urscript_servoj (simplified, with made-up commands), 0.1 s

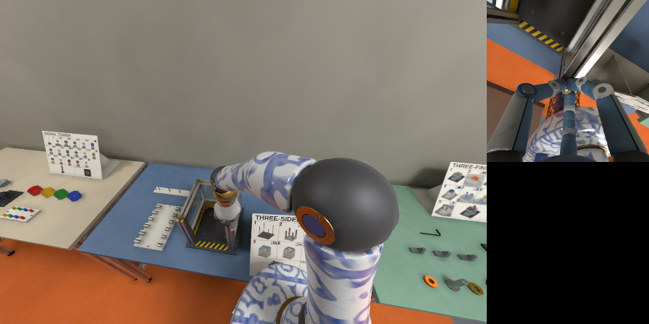R joints -44 13 3 120 -1 48 134, 317 267 256, -1 -1 -100, 6 -100 1, 5, tips 0 -12 145, 8 1 144, -9 9 146. Torso joints 582. Base. Camera 23 165 853, 73 12 -67, 16 -99 0
servoj([-0.7627, 0.2285, 0.0487, 2.0941, -0.0175, 0.8300, 2.3376])
rq_move(245)
set_thumb([0.000, -0.012, 0.145])
set_index([0.008, 0.001, 0.144])
set_middle([-0.009, 0.009, 0.146])
set_torso([0.582])
set_base([0.000, 0.000, 0.0000])

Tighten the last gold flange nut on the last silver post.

servoj([-0.7666, 0.2167, 0.0505, 2.1002, -0.0188, 0.8344, 2.3416])
rq_move(255)
set_thumb([0.000, -0.013, 0.145])
set_index([0.009, 0.001, 0.144])
set_middle([-0.009, 0.009, 0.147])
set_base([0.000, 0.000, 0.0003])
